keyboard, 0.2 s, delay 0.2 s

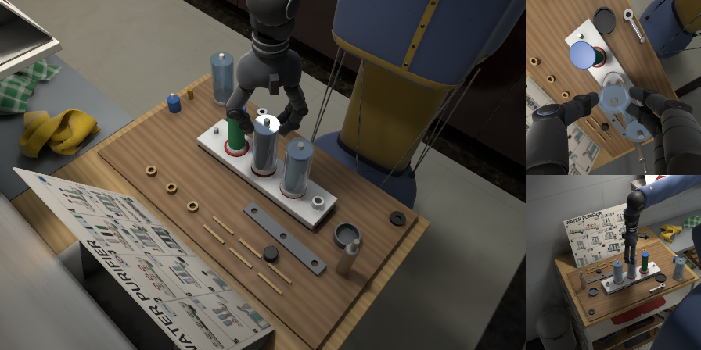R 28 571 529, 1 100 0, 98 -1 18, 46, tips 0 -35 177, 15 34 178, -15 32 178. Camera 760, 3 82 58, 100 -4 0

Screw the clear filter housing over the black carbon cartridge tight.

> w1 i1 e21 x15
